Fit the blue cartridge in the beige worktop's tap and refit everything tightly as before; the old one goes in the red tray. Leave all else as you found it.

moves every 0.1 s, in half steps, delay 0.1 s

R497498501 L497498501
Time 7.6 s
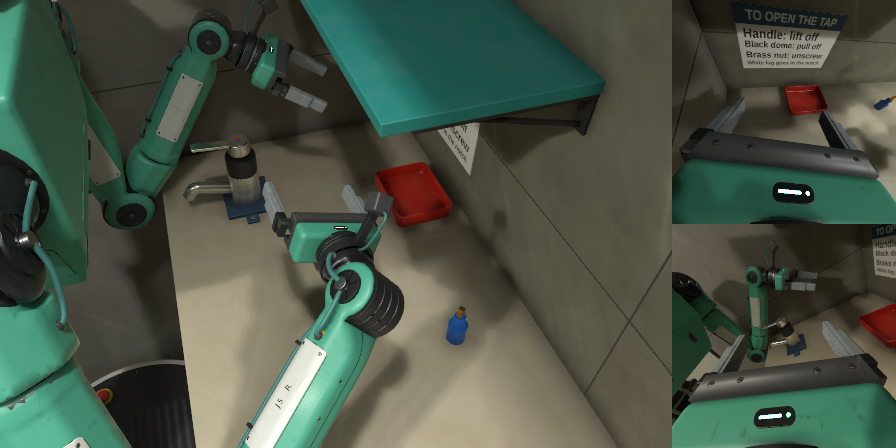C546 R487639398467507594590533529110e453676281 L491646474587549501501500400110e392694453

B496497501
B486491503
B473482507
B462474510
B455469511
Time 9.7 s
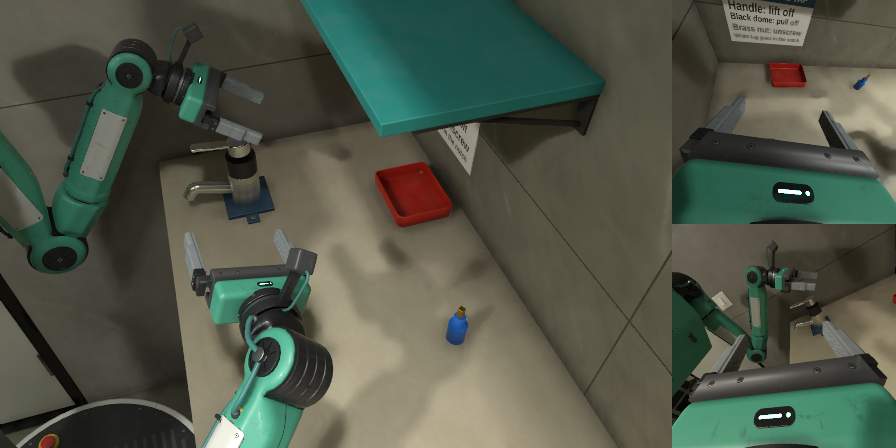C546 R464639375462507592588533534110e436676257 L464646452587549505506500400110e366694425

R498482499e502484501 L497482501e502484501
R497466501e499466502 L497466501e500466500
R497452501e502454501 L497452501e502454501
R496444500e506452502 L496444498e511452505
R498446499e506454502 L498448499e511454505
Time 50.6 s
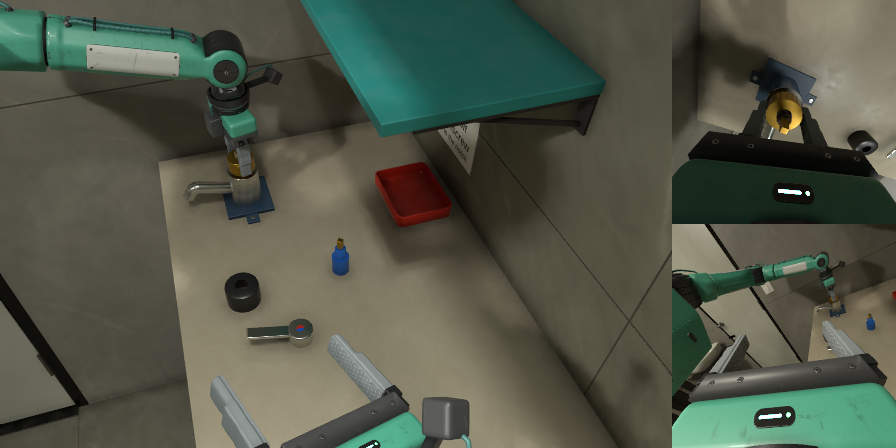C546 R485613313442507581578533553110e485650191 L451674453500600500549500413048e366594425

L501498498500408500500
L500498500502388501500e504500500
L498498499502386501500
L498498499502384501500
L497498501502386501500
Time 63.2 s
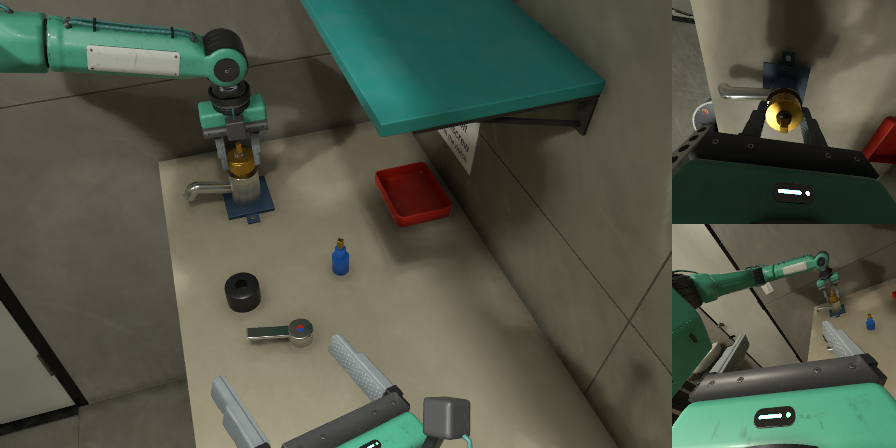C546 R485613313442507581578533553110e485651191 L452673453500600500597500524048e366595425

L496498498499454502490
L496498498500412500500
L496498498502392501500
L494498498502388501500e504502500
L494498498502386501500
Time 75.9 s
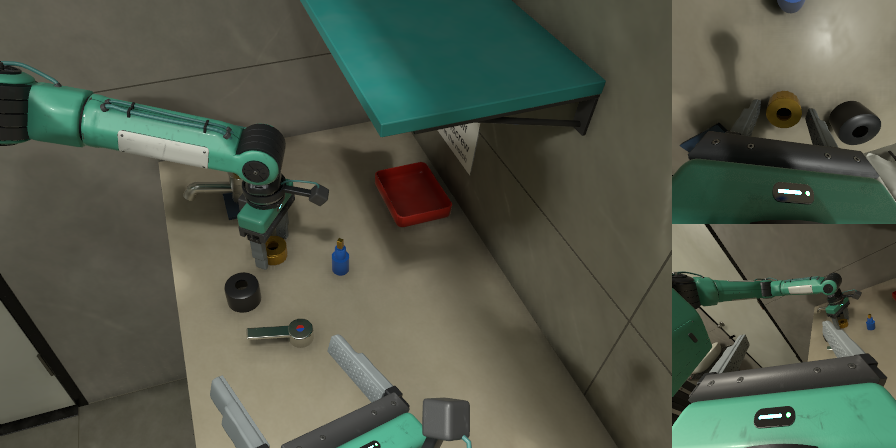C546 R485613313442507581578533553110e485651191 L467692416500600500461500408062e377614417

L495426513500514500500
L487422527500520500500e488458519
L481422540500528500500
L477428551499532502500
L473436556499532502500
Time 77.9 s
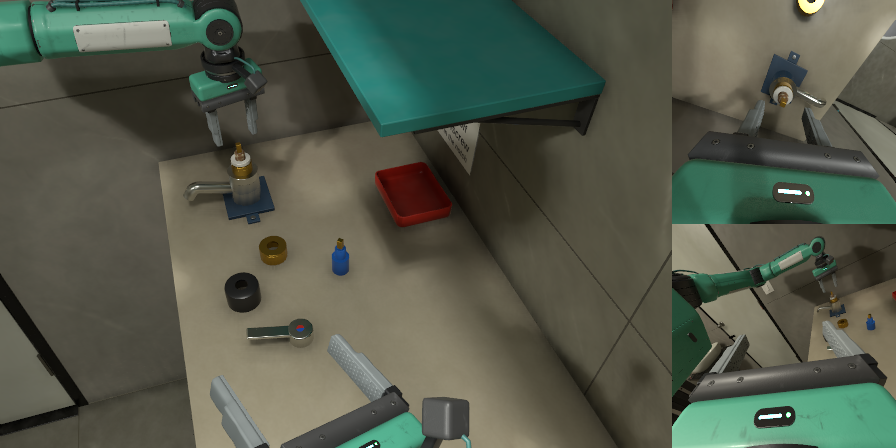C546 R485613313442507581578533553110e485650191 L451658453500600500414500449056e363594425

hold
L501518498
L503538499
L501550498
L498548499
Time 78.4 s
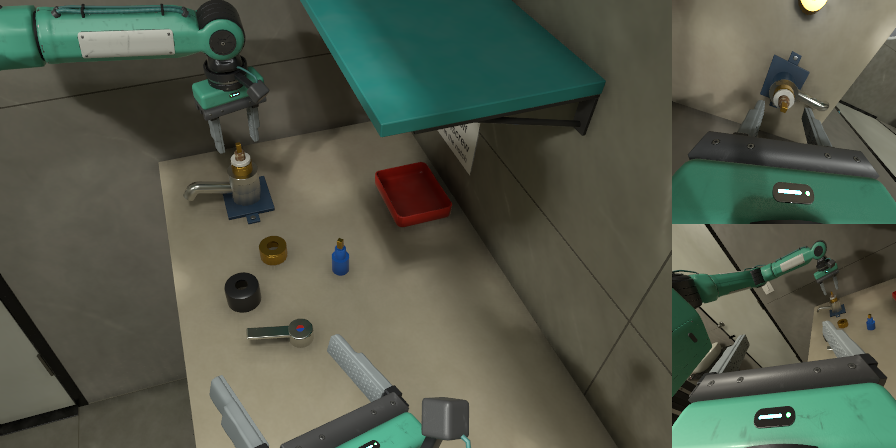C546 R485613313442507581578533553110e485650191 L452662453500600500414500449056e364595424

L498538499
L499524497
L499510497
L499502497
hold
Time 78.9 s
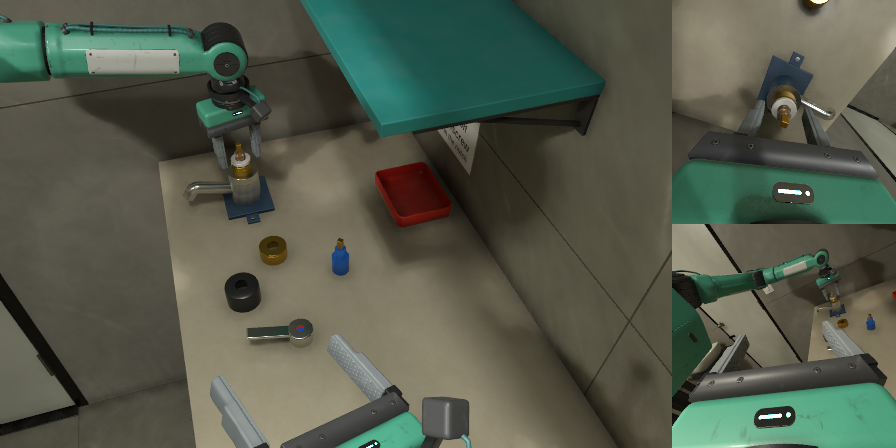C546 R485613313442507581578533553110e485650191 L452671454500600500414500449056e365599423

L499496497500500500460
L499496497500500500460
L499496497500500500460
L499498497500500500490
L499498497500500500490
L501498498500500500490
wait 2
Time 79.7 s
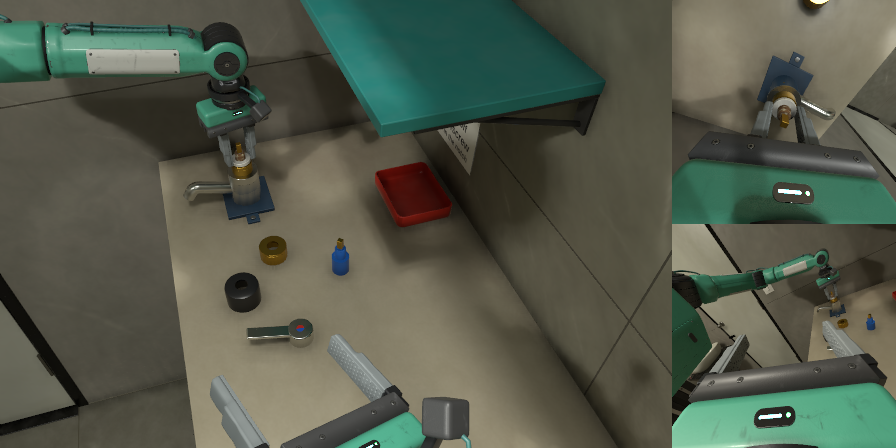C546 R485613313442507581578533553110e485650191 L452671454500600500414500449034e365599423

hold
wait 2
L499488497
L499478497
L499464497
L499456497
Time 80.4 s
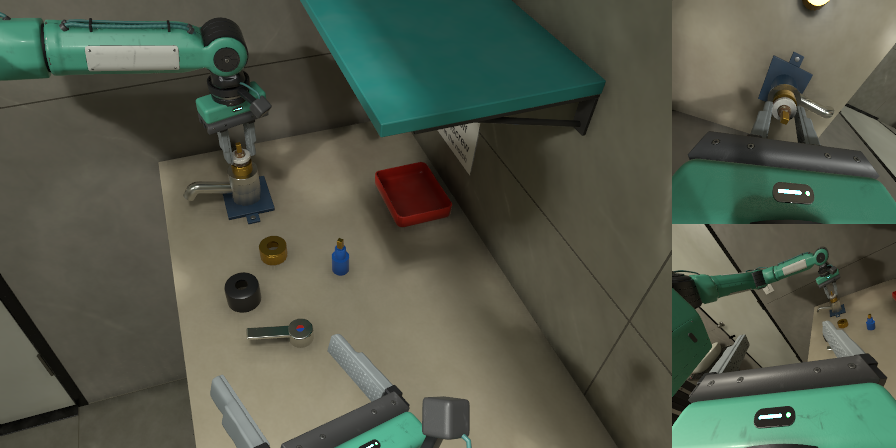C546 R485613313442507581578533553110e485650191 L452669454500600500414499449034e365598424

L499446497
L500442496
L498444488500502500500
L495452476500504500500e491478505
L491470459500508500500
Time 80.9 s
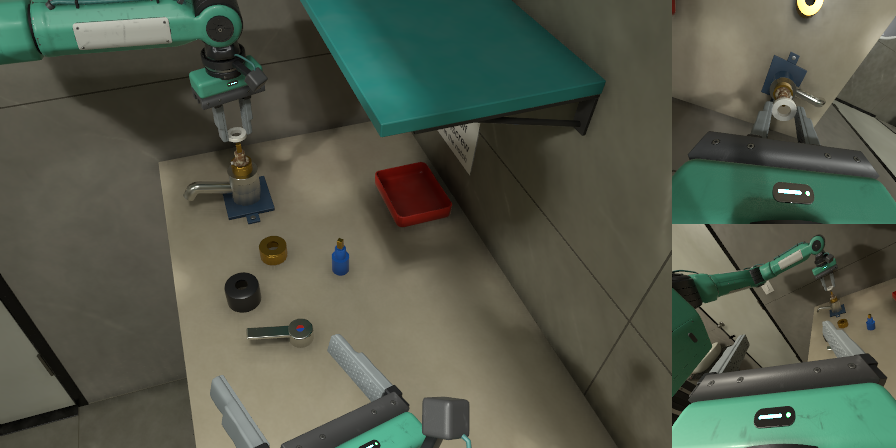C546 R485613313442507581578533553110e485650191 L452656453500600500414500449034e363594425

L487490443500514500500
L483514430500518500500
L482530421500520500500
L482546417500522500500
L482558413498524499500
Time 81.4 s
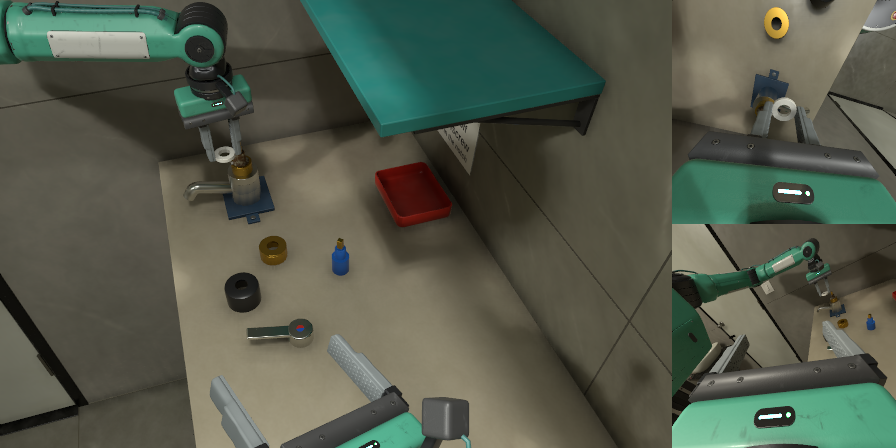C546 R485613313442507581578533553110e485650191 L449656438500600501408500460034e357593425

L482568417498526499500
L482574423499526502500
L486578434500526500500
L488578445500524500500
L491574459500520500500e511524494
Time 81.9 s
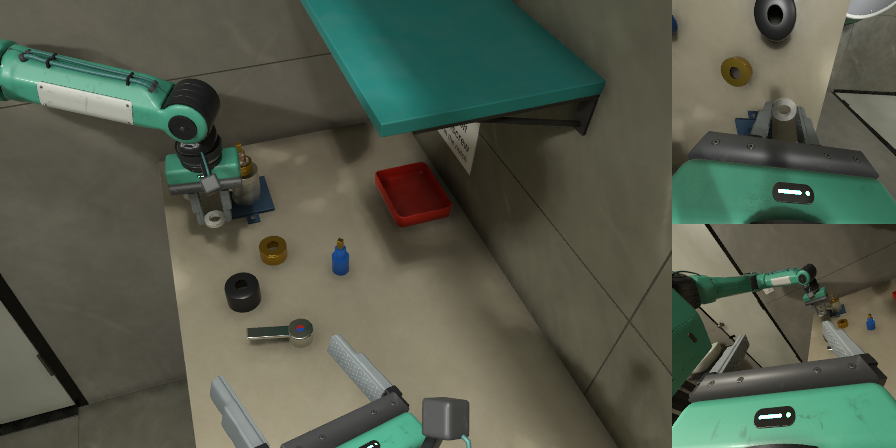C546 R485613313442507581578533553110e485650191 L444676417500600500401500485034e354599422

L493568469500516500500
L497556481500510500500
L496548490500506500500
L497534497
L499522497
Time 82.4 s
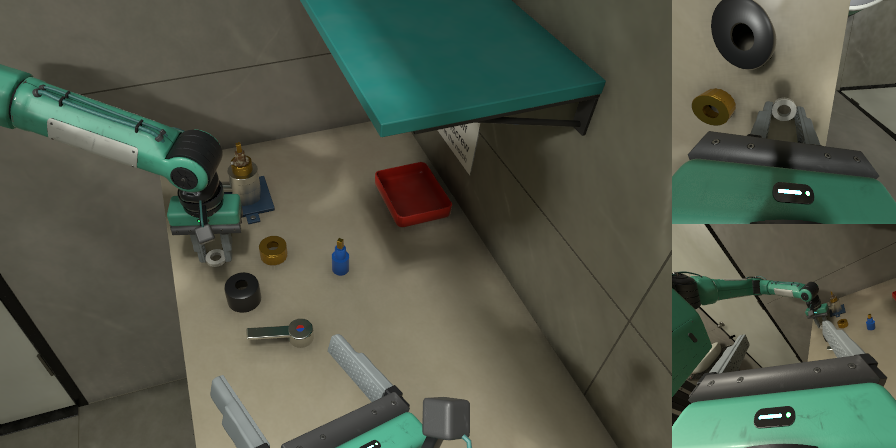C546 R485613313442507581578533553110e485650191 L443692411499600500400499495034e356605421

L499514497
L499508497
hold
hold
hold
L499504497500500500522
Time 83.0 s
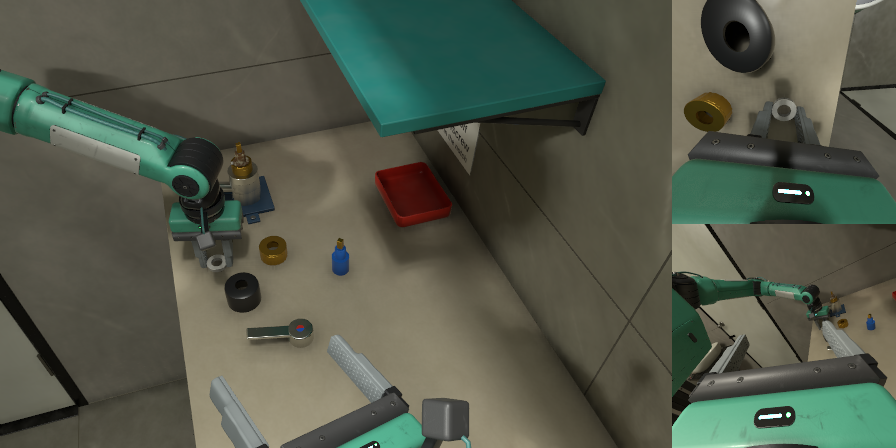C546 R485613313442507581578533553110e485650191 L443695411499600500400499495034e357607420

hold
hold
hold
L500490500500500500490
L500472500
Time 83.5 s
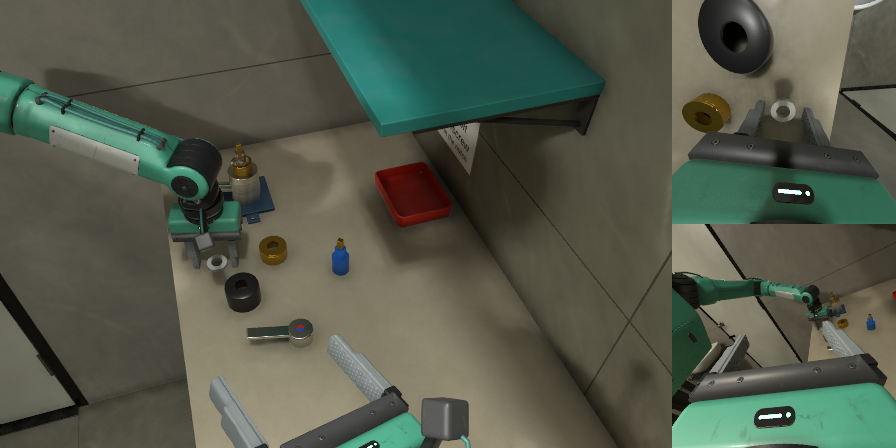C546 R485613313442507581578533553110e485650191 L443695411500600500400500496055e357607420

L500448504503504497500
L502428512511512494500
L502416527517524490500
L504410543524532488500
L506410559529538488500
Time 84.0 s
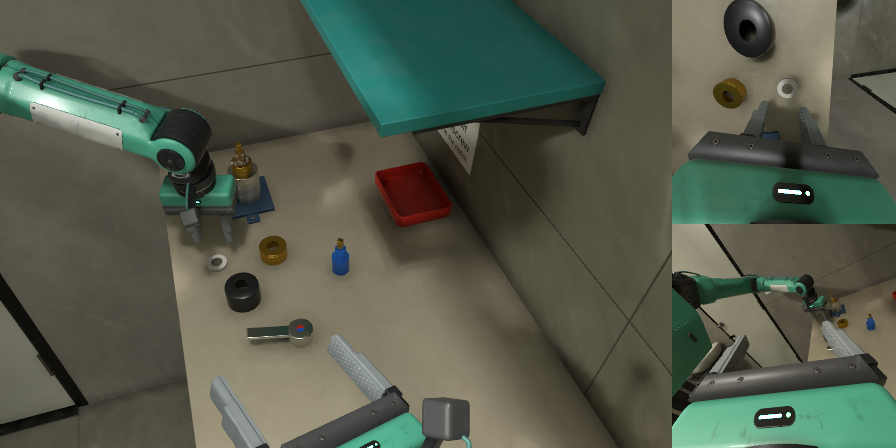C546 R485613313442507581578533553110e485650191 L444679416506599508400505508045e352601422

L507414568531540489500e471452508
L508418577532540489500
L508426581535538493500
L510440582533534494500
L511456578530528495500
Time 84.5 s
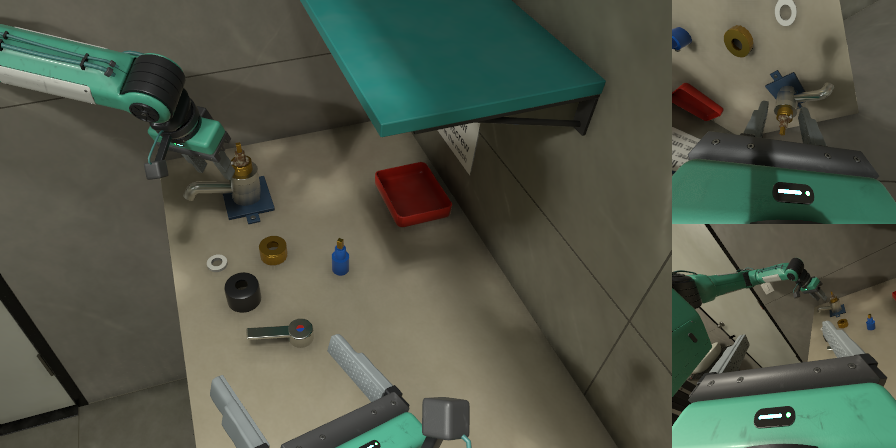C546 R485613313442507581578533553110e485651191 L446659435521592532410505544045e344589423

L510478565522520498500
L512500546513512499500
L510510528
hold
hold
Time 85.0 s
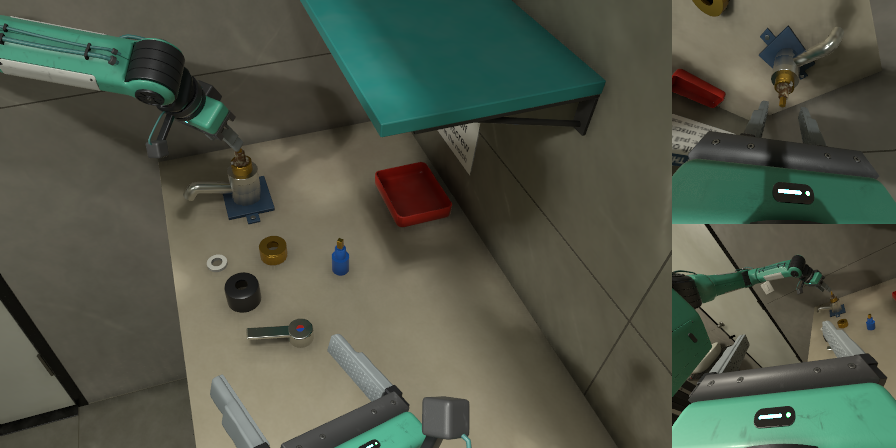C546 R485613313442507581578533553110e485651191 L448656449527587541417500556045e342588423

hold
hold
hold
L505512504
L511526511
L513536516
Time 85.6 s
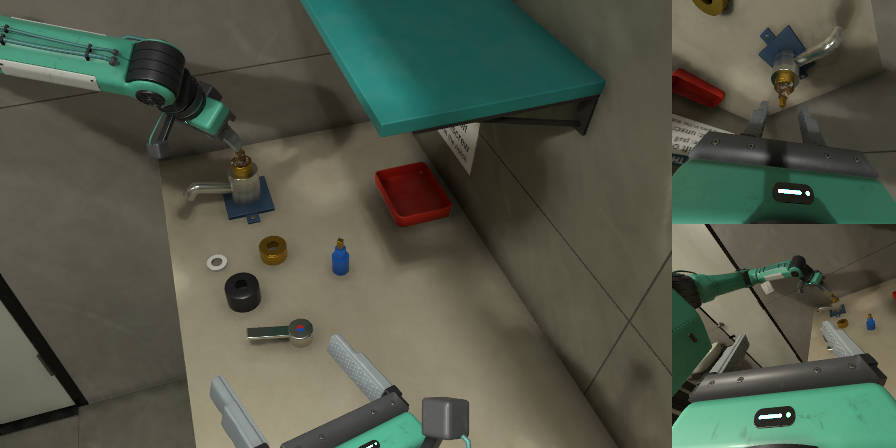C546 R485613313442507581578533553110e485651191 L449657449528587541417500555045e343588423

L513538516
L511536515
L510530513
L507522509
L504514506
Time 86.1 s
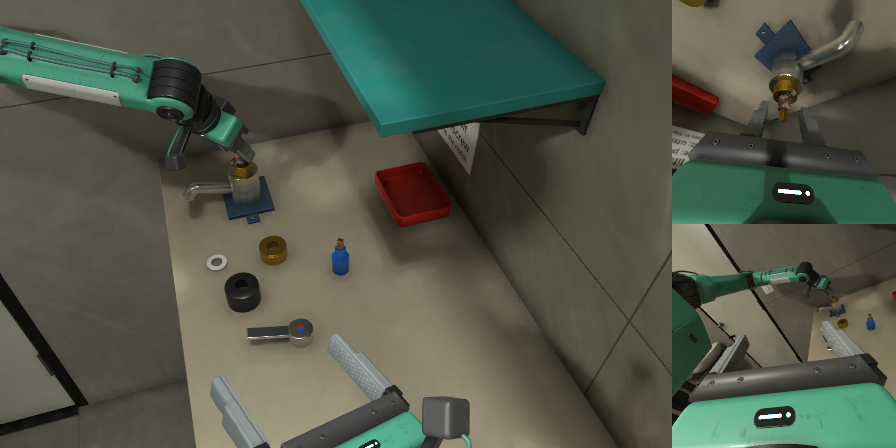C546 R485613313442507581578533553110e485651191 L452667454527587541417500555045e348593423

hold
L501500498
L499498497502502501460
L499498497502502501460
L499496497500500500461
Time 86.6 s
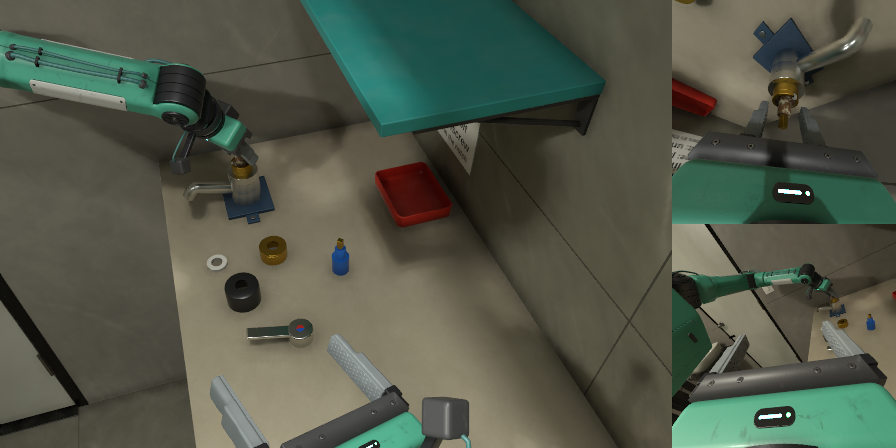C546 R485613313442507581578533553110e485651191 L453670455527587541417500556039e349594423

hold
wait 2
L499490497
L499482497e503490503
L499470497
L499456497
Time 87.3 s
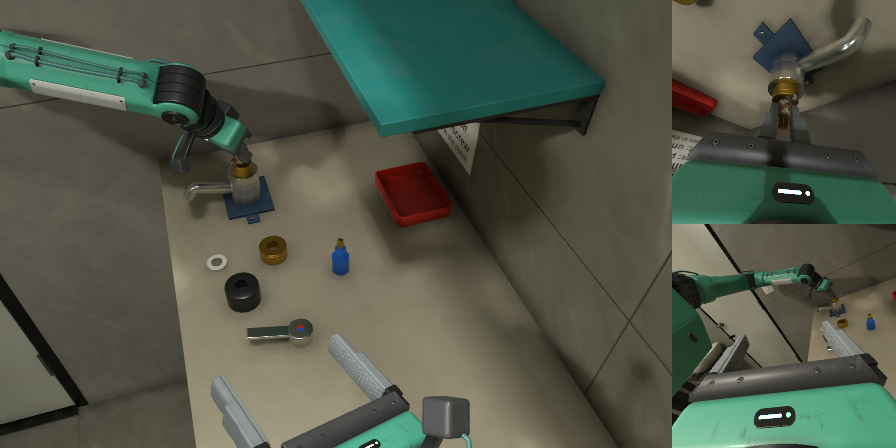C546 R485613313442507581578533553110e485651191 L453670455527587541417500556017e349594423

L500448496
L500444496
L498438495
L500448494
L510470491
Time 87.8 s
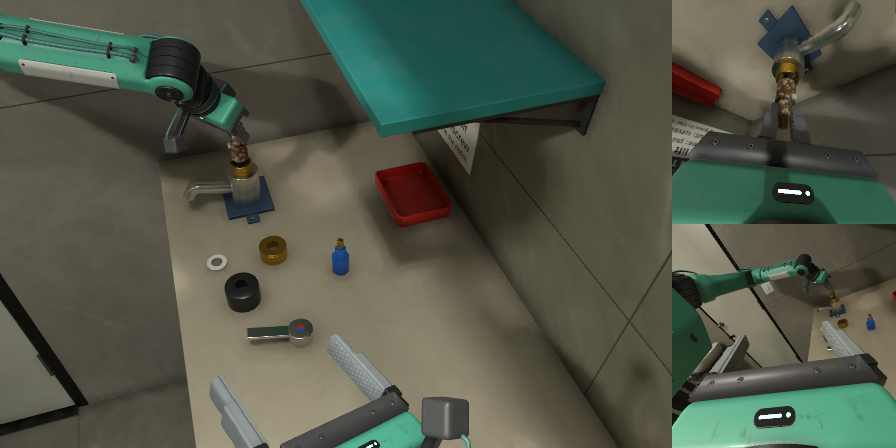C546 R485613313442507581578533553110e485651191 L453657455528587541417500556017e347589424

L523486490
L540496486500504500500
L554504483500506500500
L565510483500508500500
L578514484500510500500e573520502
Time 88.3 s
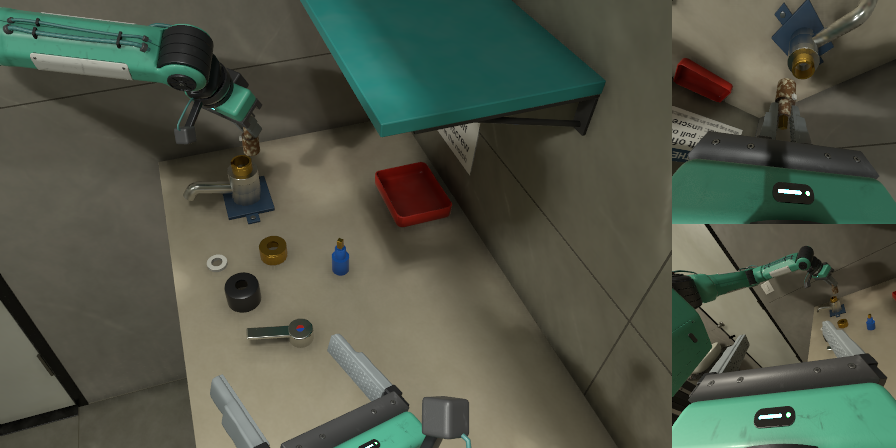C546 R485613313442507581578533553110e485651191 L461654452528587540418500558017e353591425

L590518487500512500500
L597518490500512500500
L601522491500512500500
L604520495501514498500
L603522497503514499500
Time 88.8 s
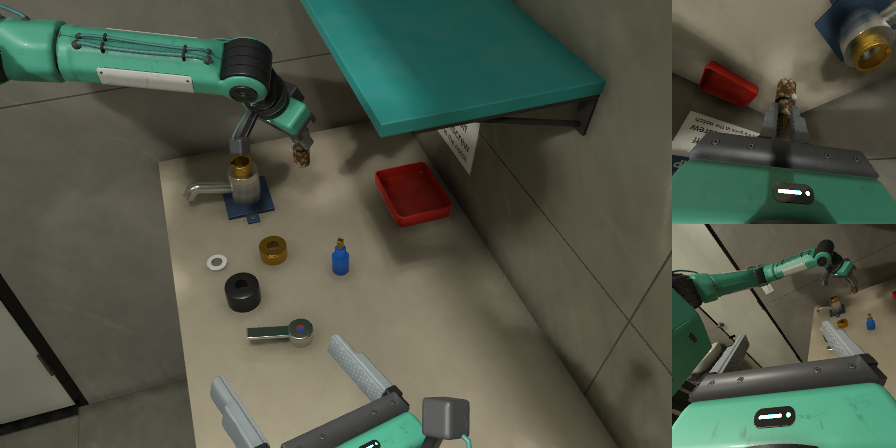C546 R485613313442507581578533553110e485650191 L484659450532587537425500566017e375598424

L600522498503514499500e601516474
L600524498501514498500e603512469
L599524502501514498500
L594526502500514500500
L590526502500512500500
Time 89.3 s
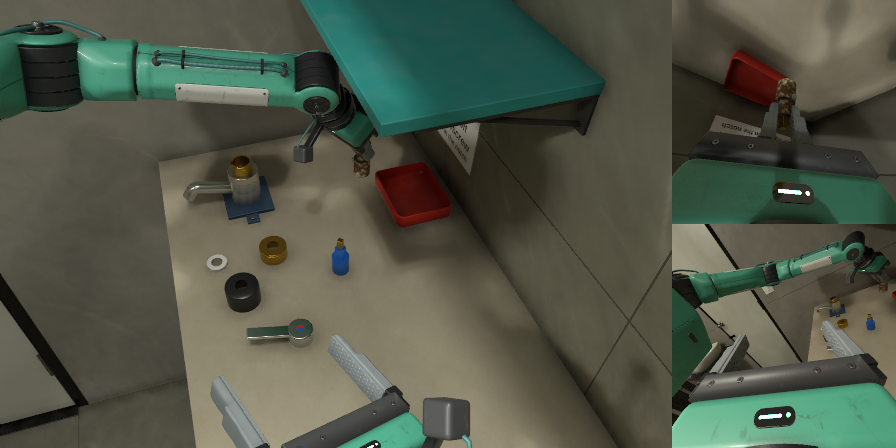C546 R485613313442507581578533553110e485650191 L509665451536587533433500574017e400602417

L578524504501510498500
L568524504503508499500
L550524503
L536528502501502498500
L514532502
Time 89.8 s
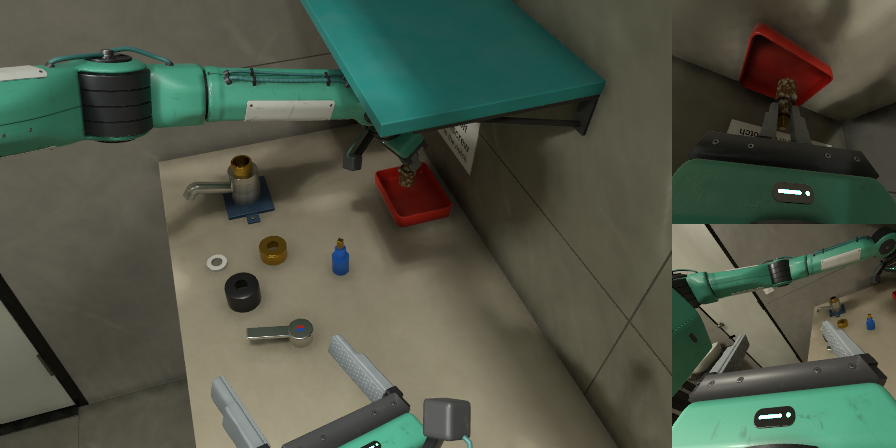C546 R485613313442507581578533553110e485650191 L531673452539587530440500580017e425604402

L500532500
L494530500
L494528498
L495520496
L495512496
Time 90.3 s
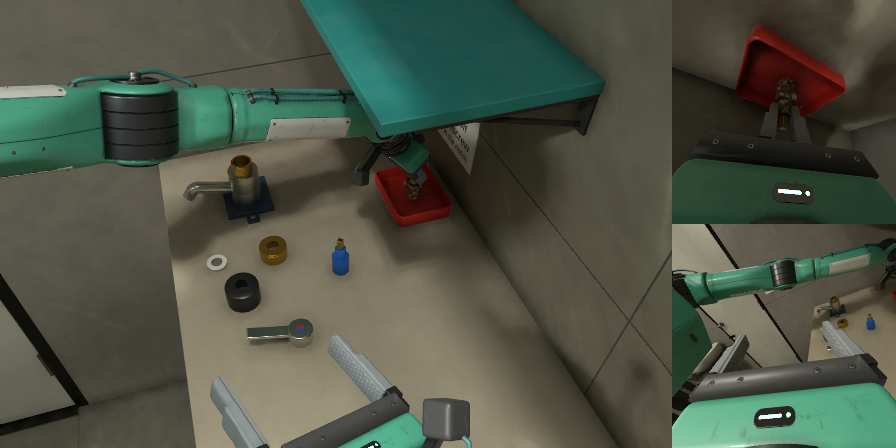C546 R485613313442507581578533553110e485650191 L535682453540587530441500580017e434606393

L493506495
hold
L493506495499500502500
hold
hold
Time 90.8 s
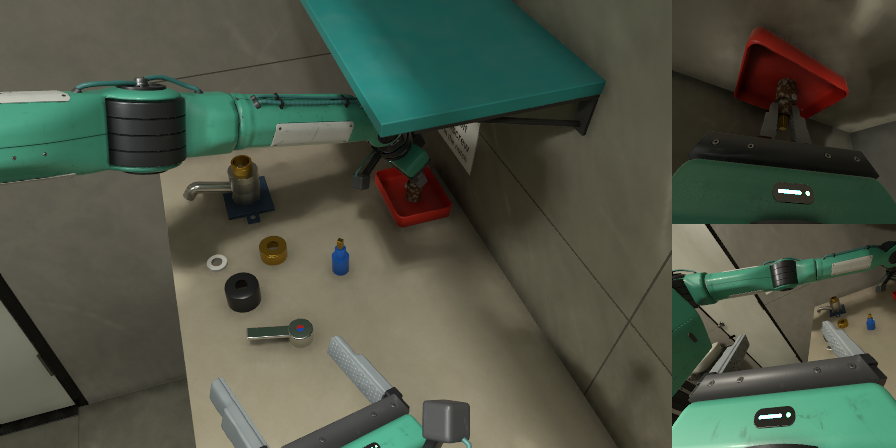C546 R485613313442507581578533553110e485650191 L535683453540586530440500580017e437606390

L491506496500500500528
hold
hold
L495494496500500500500
L495490496
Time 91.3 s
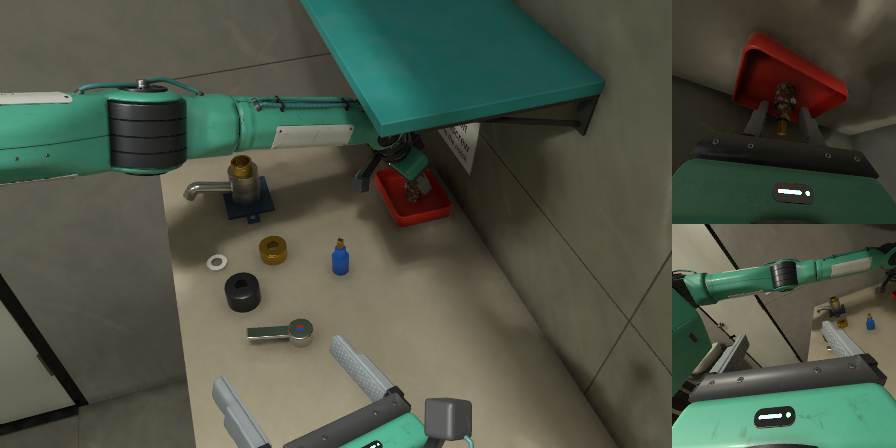C546 R485613313442507581578533553110e485651191 L535685453540587530440500580045e436607390

L494482493
L487476490
L477468488
L474456485500500500485e442488556
L473448482
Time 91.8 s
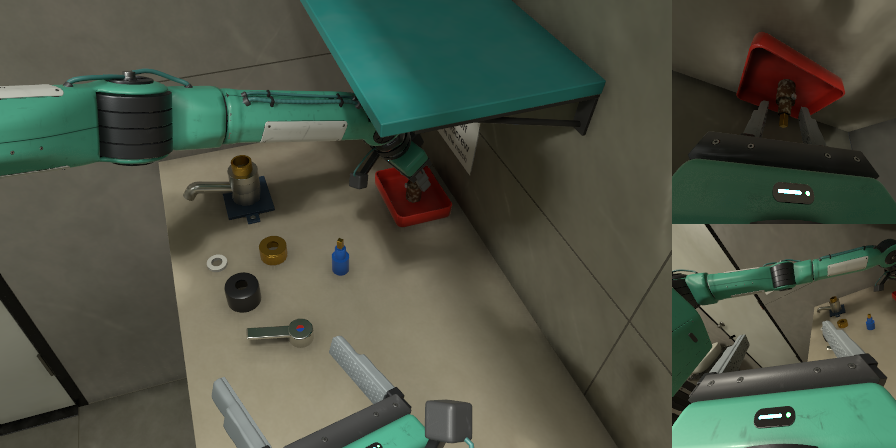C546 R485613313442507581578533553110e485650191 L534682452540587530440499580045e429607398

L472444478500502500500
L464450466501512509500
L456456454501526520500
L448468438501544530500
L440480426502556538500e476474522
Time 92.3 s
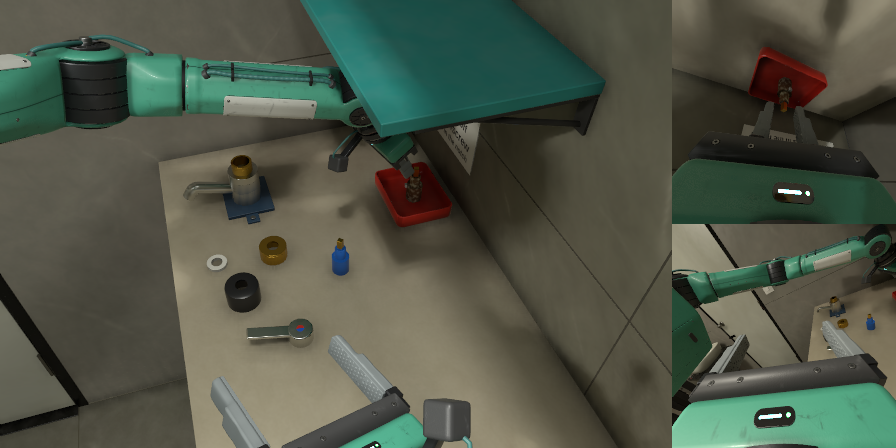C546 R485613313442507581578533553110e485650191 L525669444536589528448495585030e414602410

L436490418499562539500
L436496418497564538500
L437502416494566536500
L439506417490566535500
L443512423488560530500
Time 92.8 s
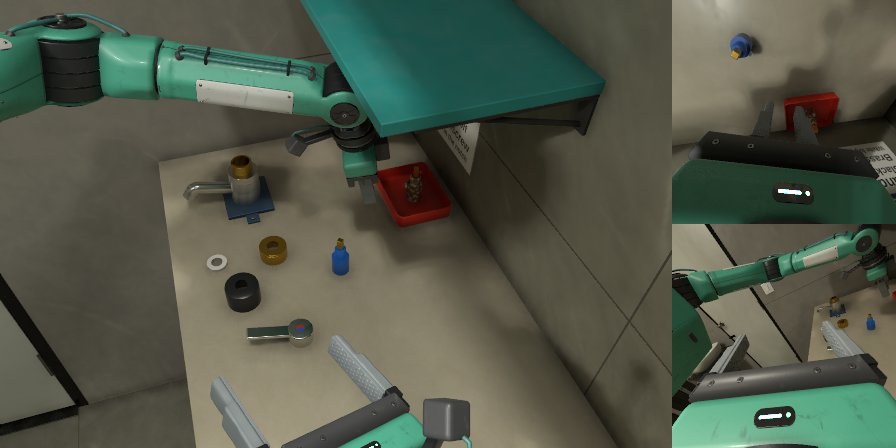C546 R485613313442507581578533553110e485650191 L509666423517598512503487599030e407598416

L451518430488554525500e505500498
L462526445491538518500
L476526464494522510500
L486518481
hold
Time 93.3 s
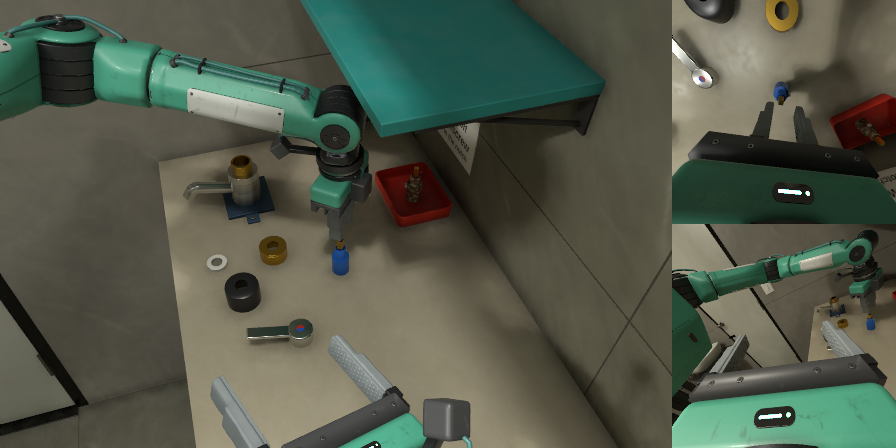C546 R485613313442507581578533553110e485650191 L498672408500600501543499590030e406598416

hold
hold
hold
L501510498
L503522499500498500500
L503530499
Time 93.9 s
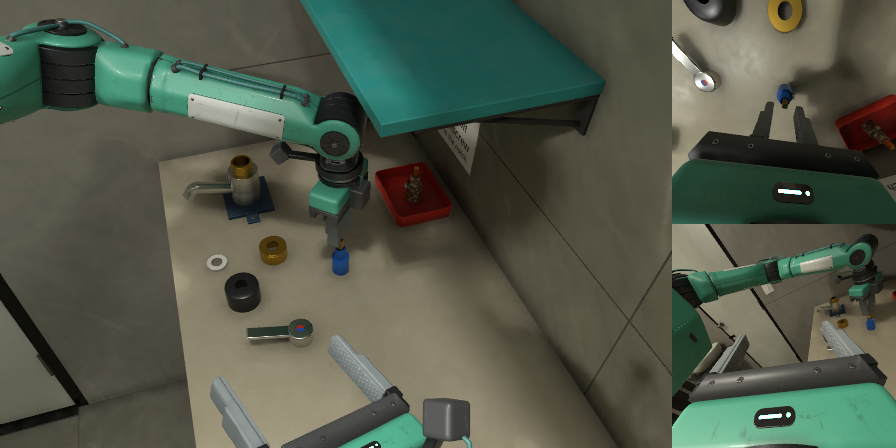C546 R485613313442507581578533553110e485650191 L497674407500600500544500590030e406599415

L500526500
L498520499
L498514499
hold
hold
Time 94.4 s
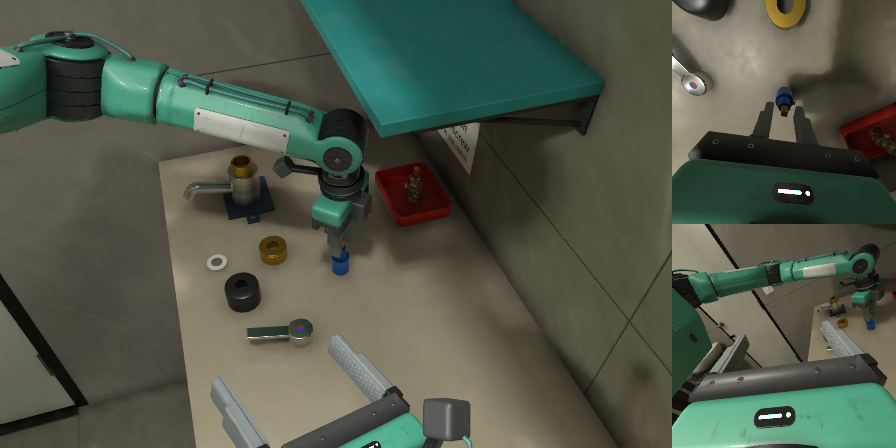C546 R485613313442507581578533553110e485650191 L498680407499600500543500590030e408602414

L499498497500500500470
hold
hold
hold
hold
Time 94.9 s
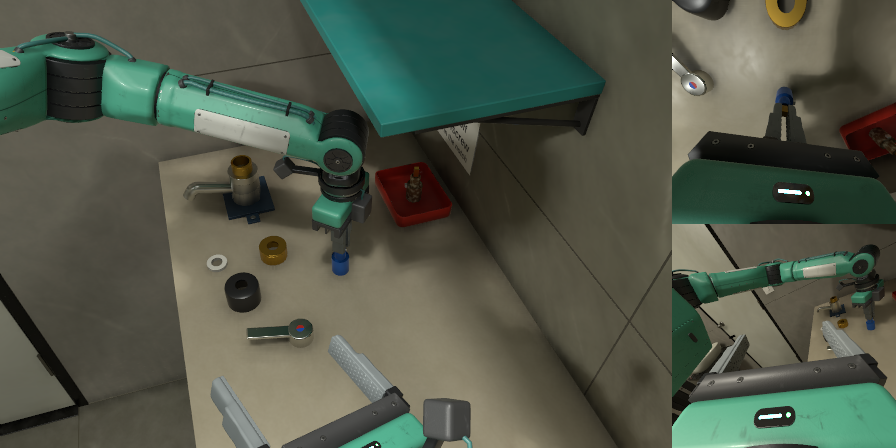C546 R485613313442507581578533553110e485650191 L498681407499600500543500590008e408603413

hold
hold
hold
L496498500
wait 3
L498486499
L496474498501498498500
L482464501501492498500
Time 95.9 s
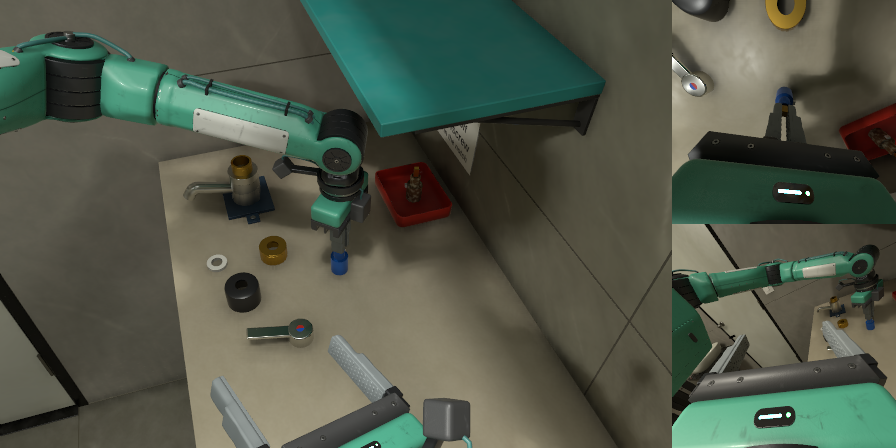C546 R485613313442507581578533553110e485650191 L498680407499600500543500590008e407602414

L463462506500482500500
L442460511500460500500
L427460515500438500500e434482529
L418462521500426500500e428480529
L416464526500420500500e420482526
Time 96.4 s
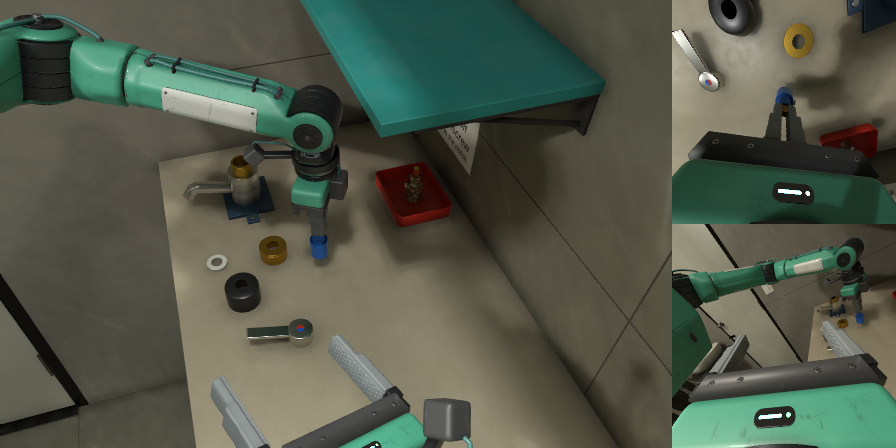C546 R485613313442507581578533553110e485650191 L487671409500600500517499599008e395598420

L417466529500416500500e420484521
L418466531498416499500
L422466537498418499500
L424466544500416500500
L429466551500416500500
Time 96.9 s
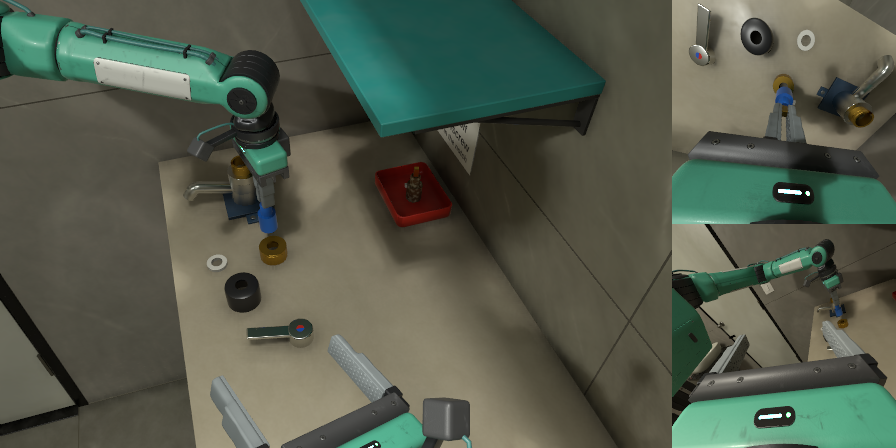C546 R485613313442507581578533553110e485651191 L466662417501600500446500584008e373594425

L435466558500416500500
L447468567499416502500e455476503
L456470575499416502500
L476474579502418501500
L491480581503422499500
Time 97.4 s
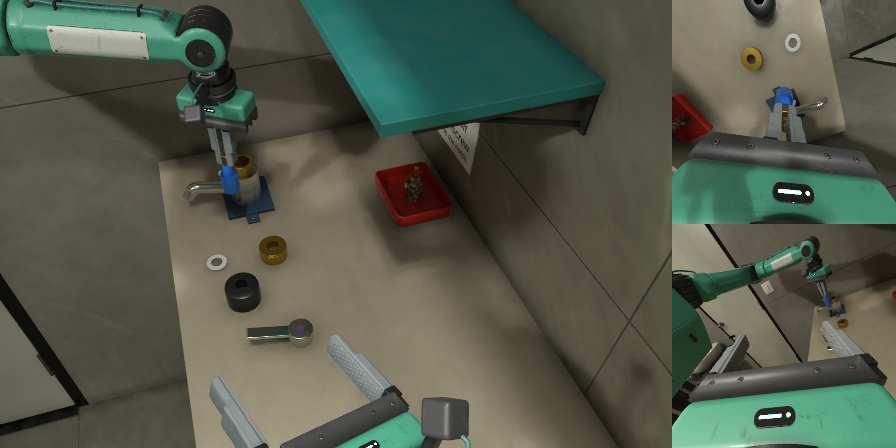C546 R485613313442507581578533553110e485651191 L451654432500600499404500530008e358588426

L506488574503438499500
L515498563500454500500
L518508542500474500500
L512514524502490501500
L505510509
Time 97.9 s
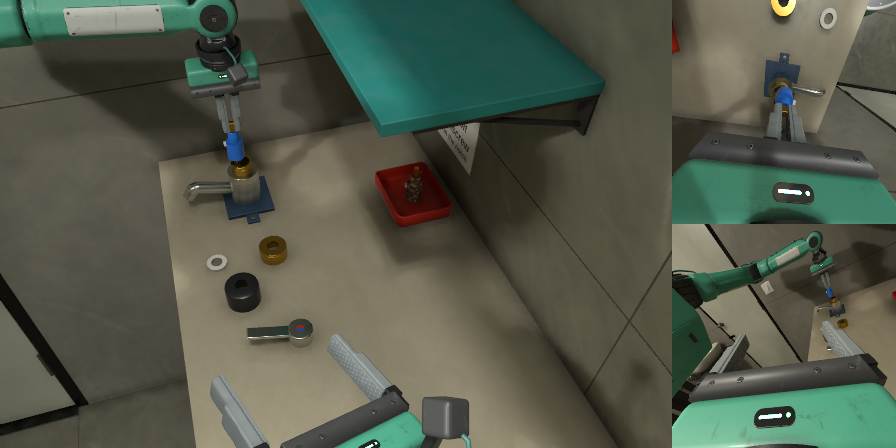C546 R485613313442507581578533553110e485651191 L451652452500600499404500472008e362589426

hold
hold
hold
hold
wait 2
L502496496
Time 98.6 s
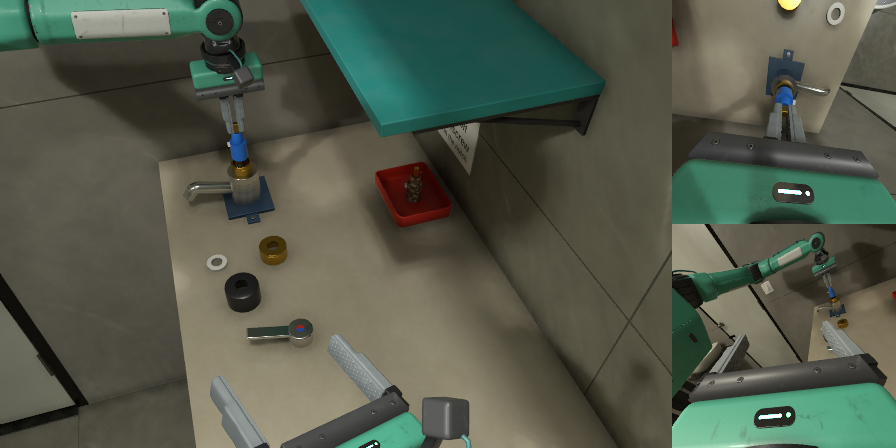C546 R485613313442507581578533553110e485651191 L452654454499600500404500471008e363590426

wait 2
L499498497
hold
L497502497
L496508498
L496514498
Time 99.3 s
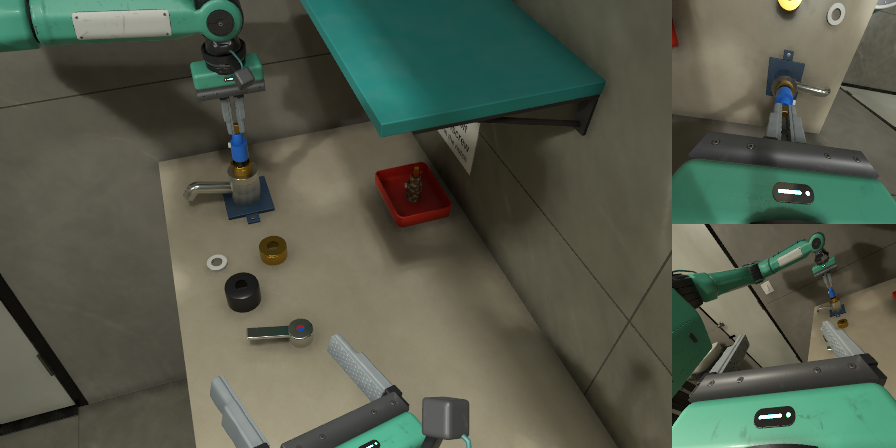C546 R485613313442507581578533553110e485651191 L452655454500600500404500471008e364590426

L499520497
L499522497
L499518497
L499508497
L499504497
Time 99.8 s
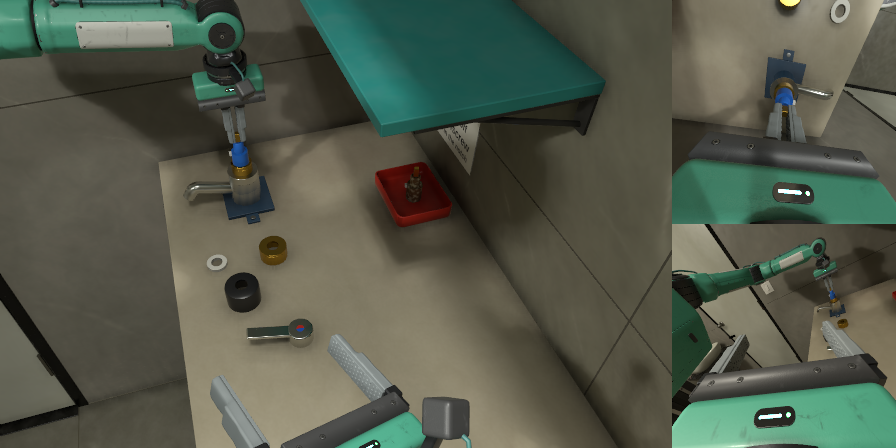C546 R485613313442507581578533553110e485651191 L452659454500600500404500471008e364592425

hold
hold
L499514497e504498500
L499524497
L499532497
L499538497500500500500
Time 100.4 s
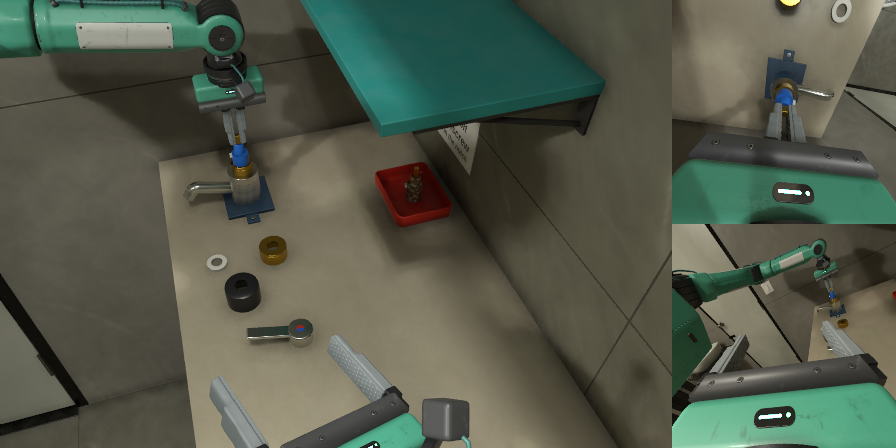C546 R485613313442507581578533553110e485650191 L452661454500600500404500471008e364591426

L499542497
L499542497
L499538497
L499534497
hold
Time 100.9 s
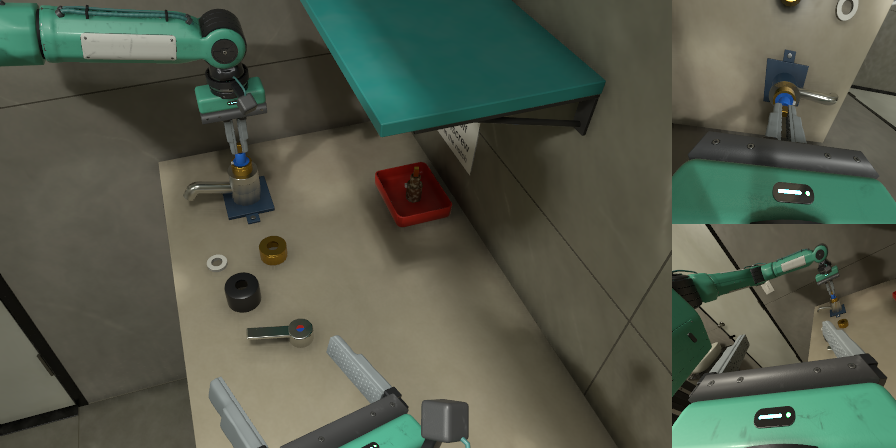C546 R484613313442507581578533553110e485650192 L452666454500600500404500471008e365593425

hold
hold
hold
L499524497
L499512497
L499502497
